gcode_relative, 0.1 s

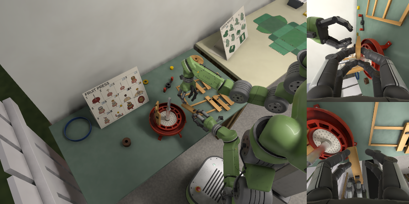R 508 -90 146, -21 14 -97, -43 -90 -4, 35, tips 18 -26 147, 18 26 147, -18 26 147, -18 -26 147. L 402 -23 147, 91 -22 -34, -34 6 -94, 6, tips 19 11 146, 18 -11 146, -18 -5 145, -18 5 145. Base. Camera 201 627 1220, 36 -43 -83, -77 -63 0

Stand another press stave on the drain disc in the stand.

T1 G91 G1 X-7.4 Y-12.4 Z-6.0 A-2.9 B0.3 C-10.4 S35.8
T1 M100 (thumb) 0.0 -1.0 0.0
T2 G91 G1 X-5.3 Y4.4 Z8.2 A-2.9 B5.7 C3.8 S0.0
